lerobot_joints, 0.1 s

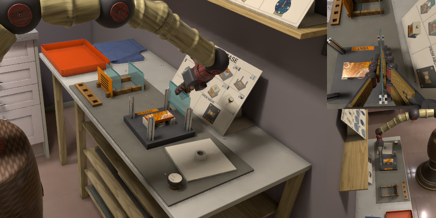R joints 0 46 36 43 -132 -66 -115, 784 195 164, -2 67 -74, 100 1 -1, 2. Torso joints 299. Camera 86 -856 836, 44 73 -52, 88 -48 7
{"j1.pos": -0.5, "j2.pos": 46.1, "j3.pos": 35.8, "j4.pos": 42.8, "j5.pos": -132.0, "j6.pos": -65.5, "j7.pos": -115.0, "grip.pos": 1, "t1.pos": 298.7}

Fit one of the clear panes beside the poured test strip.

{"j1.pos": -0.4, "j2.pos": 48.8, "j3.pos": 36.2, "j4.pos": 41.8, "j5.pos": -131.2, "j6.pos": -63.9, "j7.pos": -116.9, "grip.pos": 0, "t1.pos": 298.7}
